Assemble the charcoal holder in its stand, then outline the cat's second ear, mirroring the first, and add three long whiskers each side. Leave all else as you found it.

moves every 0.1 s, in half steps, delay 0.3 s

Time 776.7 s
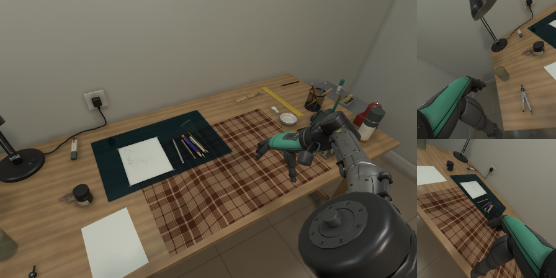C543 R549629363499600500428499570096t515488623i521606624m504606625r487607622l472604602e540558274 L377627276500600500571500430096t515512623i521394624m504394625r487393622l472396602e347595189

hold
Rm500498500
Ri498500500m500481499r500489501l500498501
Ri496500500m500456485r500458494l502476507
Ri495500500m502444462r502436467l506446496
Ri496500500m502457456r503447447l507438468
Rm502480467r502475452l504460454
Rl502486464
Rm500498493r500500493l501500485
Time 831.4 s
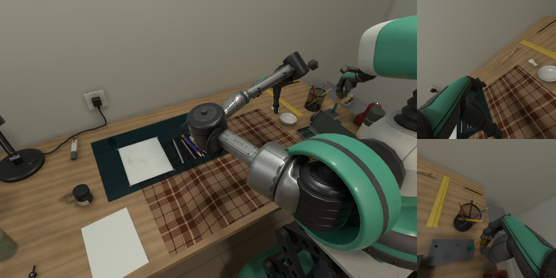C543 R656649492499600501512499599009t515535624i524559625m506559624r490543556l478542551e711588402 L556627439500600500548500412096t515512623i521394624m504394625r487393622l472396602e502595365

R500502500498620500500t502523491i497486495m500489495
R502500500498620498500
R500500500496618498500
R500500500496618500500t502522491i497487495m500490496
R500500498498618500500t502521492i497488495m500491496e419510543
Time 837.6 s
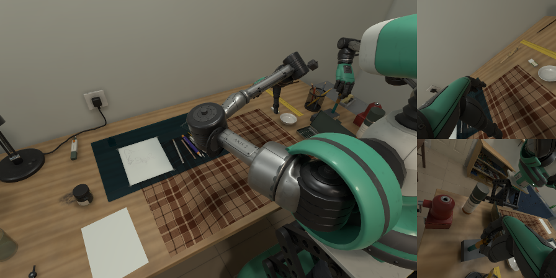C543 R656649492500600500489500401009t515536624i524560625m505560625r490541558l479540553e660588437 L556627439500600500548500412096t515512623i521394624m504394625r487393622l472396602e502595364

R502500498500618502500t501517494m500493497l500501499
R502500496500620504500t501518494i499492497m500492497r500501499
R500500498502618502500r500501499
R500500498502616502500
R498502496502614502500t501517494
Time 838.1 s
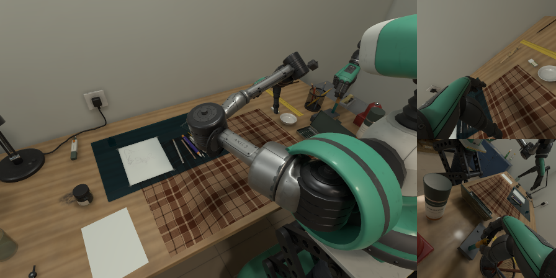C543 R656649492501600500417501444010t515535624i523560625m506560625r490542556l478541551e683585429 L556627439500600500548500412096t515512623i521394624m504394625r487393622l472396602e502595365

R498500498502608502500
R498500498502596502500t501515495i498493498m499493497
R498500500502590502500
R498500500502586500500
R498500500502584500500t501514495e509508478
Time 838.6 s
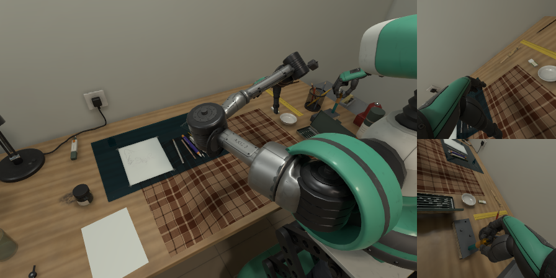C543 R656649491501600500409501542009t515535624i524560625m507560625r490543556l478542551e708587407 L556627439500600500548500412096t515512623i521394624m504394625r487393622l472396602e502595364

R498502500502586502500
R498502500502590502500
R498500500500592500500
R500500502500600500500
R500502502500610500500t501515495i499492497
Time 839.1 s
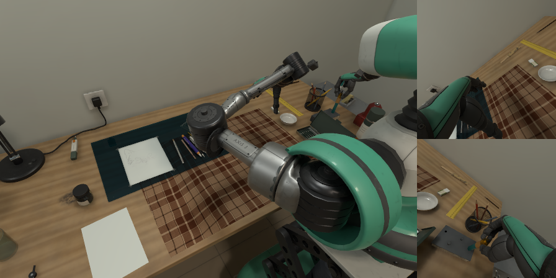C543 R656649491499600501466499594010t515535624i524560625m506560625r490543556l478542551e713590399 L556627439500600500548500412096t515512623i521394624m504394625r487393622l472396602e502595365

R500502502500618500500e441472584
R500500502498620498500
R502500504498620498500t501516494m500493497
R500502502498618500500t501517494m500492497
R500500500498618500500e410494565
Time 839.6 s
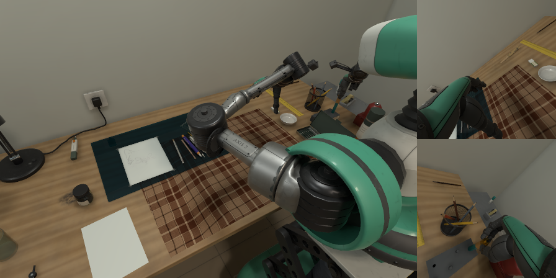C543 R655649492498600502554499584009t515535624i524559625m506560625r490543556l478542551e705586411 L556627439500600500548500412096t515512623i521394624m504394625r487393622l472396602e502595365

R500500500498618500500i498492498
R500500500498620500500
R500500498498618500500e421512537
R500500498498602500500t501515495
R500500498500578500500t501513495i499493497m500494497
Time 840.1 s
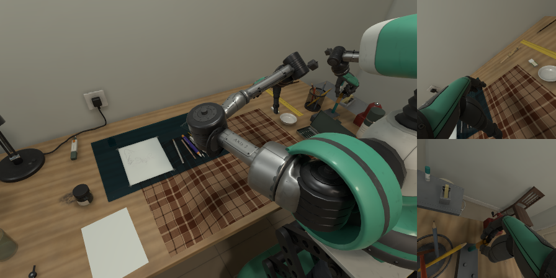C543 R655649492499600503600501494009t515535624i524559625m506560625r490543556l478542551e683583429 L556627439500600500548500412096t515512623i521394624m504394625r487393622l472396602e502595364

R502500498500548502500t500506498i499497499m500497499
Rt500501500i500501500m500501500
R500500500500504500500t500499500
Rt500499500i500502500m500502500
Rt500498500i500502500m500502500
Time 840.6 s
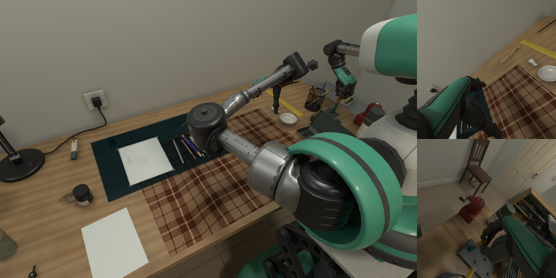C543 R655649492500600501565501424010t515535624i524559625m506560625r490543556l478542551e669586435 L556627439500600500548500412096t515512623i521394624m504394625r487393622l472396602e502595364

Rt500497500i500504500m500504500
hold
Rt500498500m500501500r500499502l500499501
Rt500498500r500499504l500498504
Rl500499503
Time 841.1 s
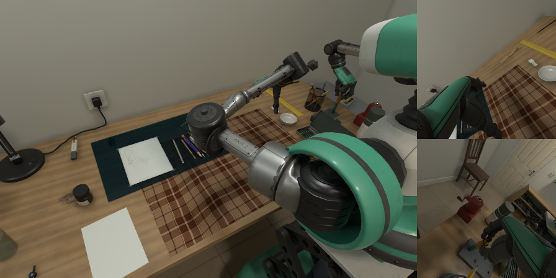C543 R655649492500600501563501422016t514532624i524563625m506564625r490543556l478542551e669587435 L556627439500600500548500412096t515512623i521394624m504394625r487393622l472396602e502595364

R500498500500484500500t501495500i500504500m501504500r500499506l501499505
R500498502500458500500
R500498500500428500500r500500504l500500503
R498500498500402500500r500500502l500500502e557480478
R498500498500388500500t500499500r500500502l500500502
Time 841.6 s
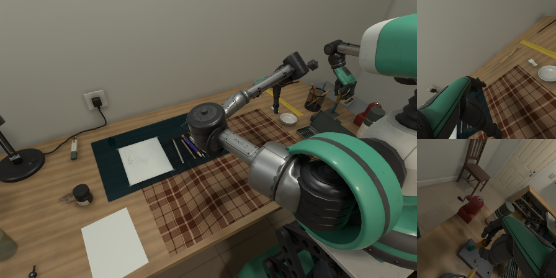C543 R655649492500600501566501425022t515529624i524566625m506565625r490541560l478540554e669586435 L556627439500600500548500412096t515512623i521394624m504394625r487393622l472396602e502595364

R498500498500384498500
R500498498500384498500e578492453
R500498496500382500500r500499501
R498500496500382500500l501499501
R500500496500384500500
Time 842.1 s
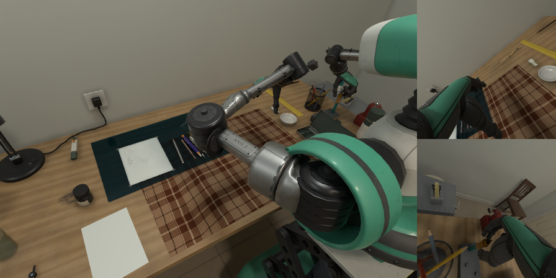C543 R655649492500600502600500501029t515525624i524569625m507569625r490541565l478540559e684583428 L556627439500600500548500412096t515512623i521394624m504394625r487393622l472396602e502595365

R500500496500384500500
R502500496500384500500
R502500498500388500500
R504500498500398500500
R502498500500406502500e517512465
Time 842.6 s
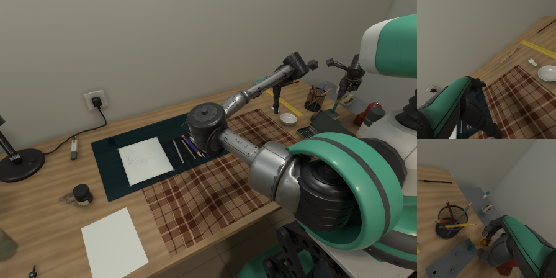C543 R655649492499600501548499588029t515525624i524569625m507569625r490540566l479539560e705586410 L556627439500600500548500412096t515512623i521394624m504394625r487393622l472396602e502595364

R504498502500412502500
R504498502500414502500
R504500502500416502500
R502498502500414502500
R500498502500414500500
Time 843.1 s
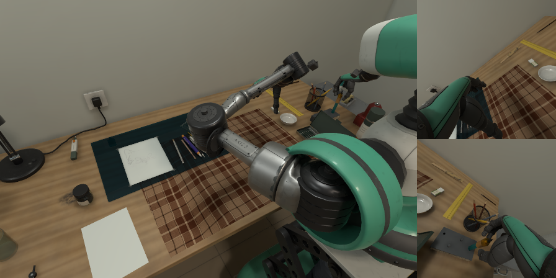C543 R655649491500600501460499592029t515525624i524569625m507569625r490540566l479539560e713590399 L556627439500600500548500412096t515512623i521394624m504394625r487393622l472396602e502595364

R500500502500404500500
R502500500498392500500e439476582
R500498502500384500500
R500494504502382500500
R498500502500382498500
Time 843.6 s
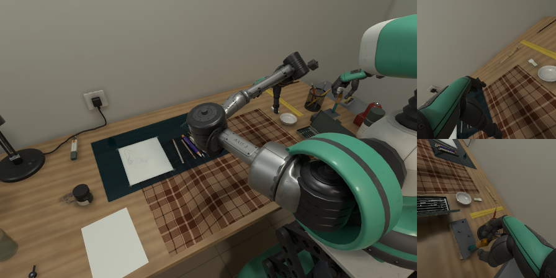C543 R656649491500600500407500536029t515525624i524569625m507569625r490540566l479539560e707587408 L556627439500600500548500412096t515512623i521394624m504394625r487393622l472396602e502595365

R498500500498382498500i500499500
R498502500498382498500t500506500i500495500m500494500
R498500500498382498500t500510500m500490500
R498500500498396496500t500505500i500495500m500495500
R498500498500420496500t500504500i500494500m500495500
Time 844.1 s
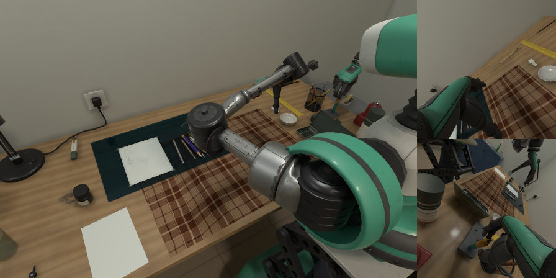C543 R656649492500600501422500437029t515525624i524569625m507569625r490540566l479539560e681586430 L556627439500600500548500412096t515512623i521394624m504394625r487393622l472396602e502595364

R502500498500452496500t500500499i500499500m500499500
R504498500500478498500t501512496i499495498m499494497r500500498l500500499
R502500500t502522492i498491496m499489495r500500497l500500497
R500500500500500498500t501519494m499490496l501500497
Rr500500497
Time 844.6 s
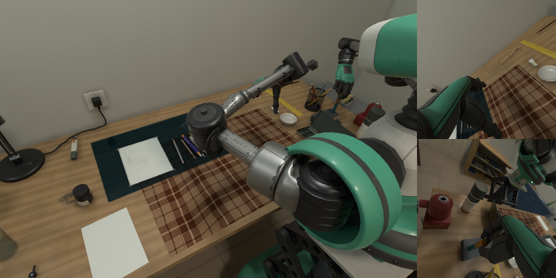C543 R656649492499600501491501400014t515531624i524561626m507561625r490540566l479539560e661589436 L556627439500600500548500412096t515512623i521394624m504394625r487393622l472396602e502595364

Rm500492497r500500497l501501497
hold
R502500498500506500500t501516494r500500497
R502500498500528500500r500500497l500500498
R502500500500554500500
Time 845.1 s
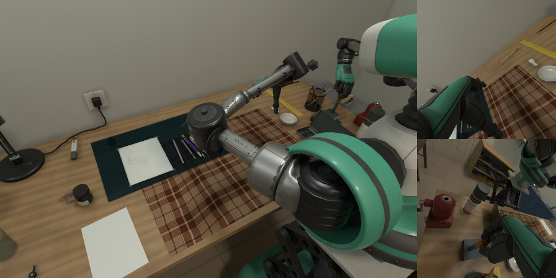C543 R656649492500600500493500400010t516535623i524561625m506559625r490540562l480539556e660589437 L556627439500600500548500412096t515512623i521394624m504394625r487393622l472396602e502595364

R502502500502582500500t501517494m499491496r500501498l500500498e560488488
R502502498502600500500t501520492i498490496m499490495l500501498
R504500496500608502500t501523491i498488496m499489495r499501499
R504500496500610502500t502524490m500489495r499501499
R502500496502612502500l500501499e623484426
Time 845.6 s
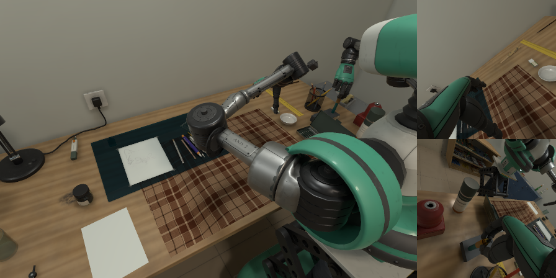C543 R656650492501600501459501409010t516535623i524561625m506559625r491540558l479540553e666589435 L556627439500600500548500412096t515512623i521394624m504394625r487393622l472396602e502595364

R500500496502612502500t502523490r500501499
R498500496502612502500r500501499
R498500496502610502500
R498500498502602502500
R498502498502596502500
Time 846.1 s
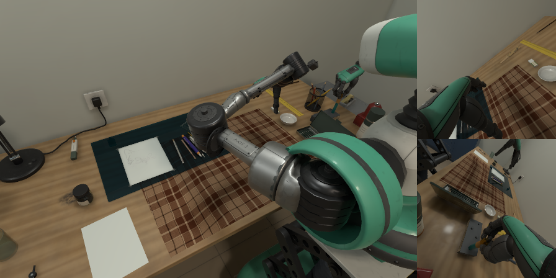C543 R656649492501600500401501484009t515536623i524560625m506559624r490541557l478541551e696585420 L556627439500600500548500412096t515512623i521394624m504394625r487393622l472396602e502595364

R498502498502592500500
R498500498502588500500t501522491r500501499
R498500498502584500500
R496500498502584500500
R496500500502586500500
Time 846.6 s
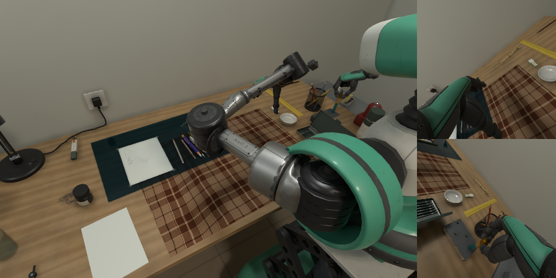C543 R656649491500600500427500568008t516536623i524560625m506559625r490542556l478541551e711588402 L556627439500600500548500412096t515512623i521394624m504394625r487393622l472396602e502595364

R498500500502592500500t500520492
R498500502500600498500
R498500502500608498500
R498500502500612498500i498489496m500489495e445484578
R498500502500612498500i498490496
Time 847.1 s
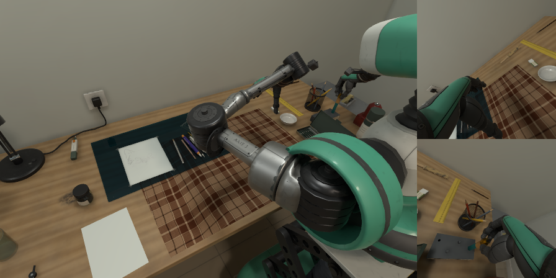C543 R656649491499600501496499600009t515536623i524560625m506559625r490543556l478542551e712588401 L556627439500600500548500412096t515512623i521394624m504394625r487393622l472396602e502595364

R500500502500610498500t501520492
R500500502500604498500t503520492i498491497m499489495e424484567
R500500500500594498500
R500498500498580498500t506521492
R502500500498568500500
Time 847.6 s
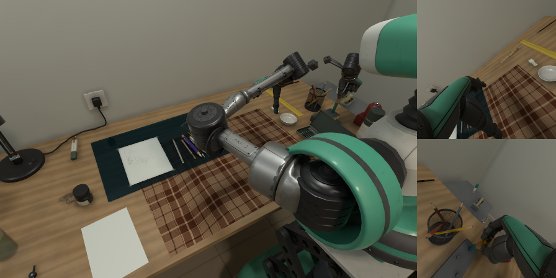C543 R655649492499600502581500559009t512535623i524559624m506560625r490543556l478542551e697585419 L556627439500600500548500412096t515512623i521394624m504394625r487393622l472396602e502595364

R502500500498560500500t508518494i499494498m500490495
R502498498500558500500t509518494
R500500498500488500500t510519493m500488494
Rt511519493i498495498
R502498498
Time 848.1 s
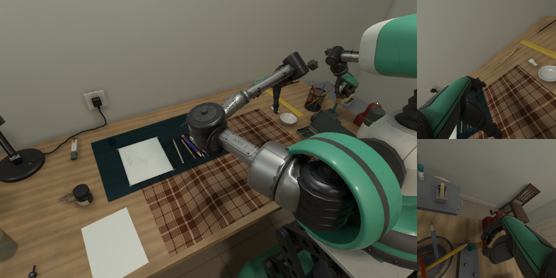C543 R655650492500600502600500493008t509535623i523557624m505560625r490543556l478542551e683584429 L556627439500600500548500412096t515512623i521394624m504394625r487393622l472396602e502595364

hold
hold
Rt508521492i498492497
Lr500502501
Rt508521492m500488494 Li501500500m501500500r500525500l501510505
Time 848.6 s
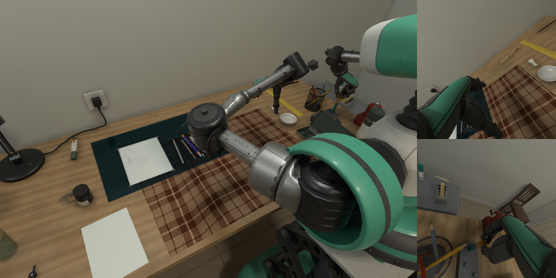C543 R655650492500600502600500498009t512535623i524559624m506559625r490543556l478542551e684585428 L556627439500600500548500412096t515512623i521394624m504394625r487393622l472396602e502595364

Li502500500m502500500r501555484l504540505
Lr502561458l507563484
Li502500500r502541445l506553458
Lr501515460l503526456
Ll501504471
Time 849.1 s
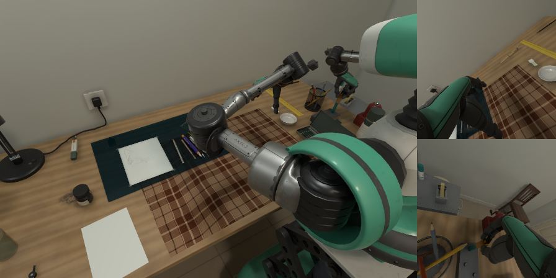C543 R655650492500600502600500498009t513535623i524559624m506559625r490543556l478542551e684585428 L556627439500600500548500412096t515512623i522395624m505394625r488419621l473408608e502595364

Rt509521492 Lr501500496
R500500500500496500500t509523491i498491497m499487494 L500498500t500497501i500506501m500503500l500500495
R500500500500476500500t509524490i498490496m499487493 L502494498504500500500t500491501i500512501m500509500
R502496500500460500500 L502490498510500500500t500489501i500514501m500512500r500499499
R502488498500468500500 L502490496512502502500t500489500i500512500m500512500
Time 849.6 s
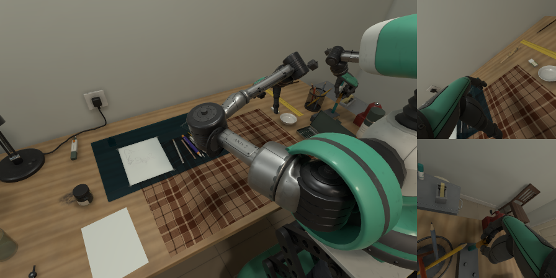C543 R655650492500600502600500498009t513535623i524559624m506559625r490543556l478542551e684585428 L556627439500600500548500412096t515512623i524395624m506394625r490461567l479461562e502595364

R502474498 L502490496510502502500t500489500i500511500m500512500
R500452500e508482494 L502490496510502500500t500487500i500511500m500512500
R498436498502498506500 L500488496512500500500t500486500i500511500m500512500
R494428494505488520500 L500486494514500502500t500488500i500511500m500512500
R494426490509476534500t502523491i497486495m501490495 L502482494516502501500t500489500i500511500m500512500
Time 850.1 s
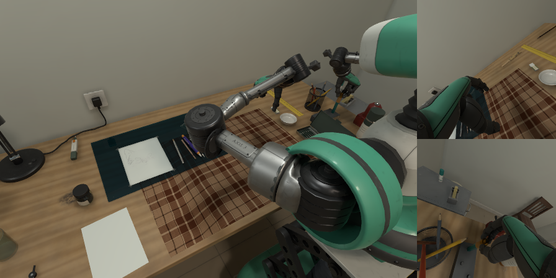C543 R655648492500600501598500519008t517536623i524559625m505558624r490543556l478542551e689584425 L556625439499600507547507412073t515498624i524412626m506409625r490460566l478461560e501595363

R494434490512468546500t499522491 L504482494518502501500t500490500i500505500m500511500
R492442490512464552500 L504484494520502501500t500492500i500505500m500505500
R492446492512462554500 L504486496520502501500t500498500i500502500m500503500
R490446492512462554500t497522491 L502486496518502501500t500501500
R488444490514462554500 L502486496518502501500t500493499i499505499m500506499r500500499l501500499
